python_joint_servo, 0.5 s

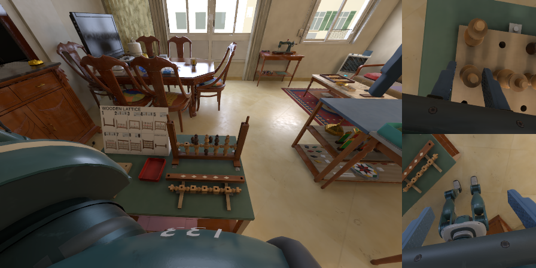R joints 152 27 -121 89 -38 97 -131, 393 -138 590, 0 0 -100, 0 -100 0, 110. L joints 49 98 -118 90 -125 35 -41, 94 674 45, -17 39 -90, 92 39 -1, 38. Torso joints 485. Base. Head 31 41. Camera 102 44 662, 65 39 -65, 52 -86 0
right.servo_j([2.657, 0.473, -2.112, 1.553, -0.658, 1.690, -2.278])
right.gripper.move(0.110)
left.servo_j([0.858, 1.707, -2.058, 1.577, -2.186, 0.609, -0.724])
left.gripper.move(0.038)
torso.move(0.485)
base.move(0.000, 0.000, 0.000)
head.move(0.541, 0.707)

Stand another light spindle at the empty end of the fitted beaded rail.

left.gripper.move(0.015)
